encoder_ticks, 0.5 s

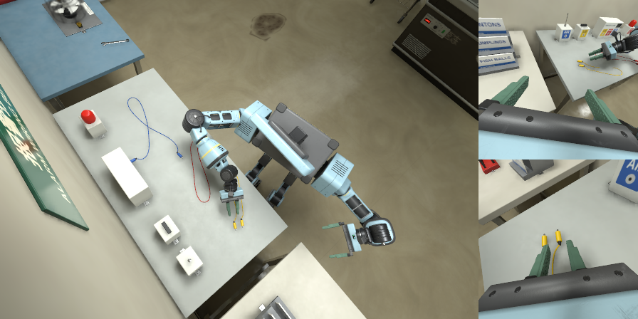R joints -37 139 72 126 -123 37 53, 520 -30 882, 48 61 -63, 79 -62 1, 32. L joints 39 70 50 124 114 -87 172, 399 383 1055, 60 -60 -53, -70 -71 0, 110. Torso joints 268. Base. Camera 861 48 2186, -41 -16 -90, -61 78 13
1628,3628,2865,3479,646,2471,2656,32,2487,2841,2615,3457,3347,1053,4009,110,268,0,0,2048

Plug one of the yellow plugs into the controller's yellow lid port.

1551,3715,2877,3389,569,2472,2690,32,2485,2839,2614,3459,3345,1053,4008,110,270,0,0,2048
